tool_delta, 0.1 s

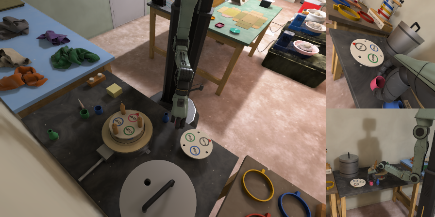R 147 755 523, -1 100 0, -15 0 -99, 36, tips 20 28 148, 30 82 149, 8 83 150, -13 49 76. Base. Camera 816, 6 78 63, 100 -8 0

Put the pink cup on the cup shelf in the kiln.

R493502461501501501485t500505499i500498499m500496499r500500498 B500500500
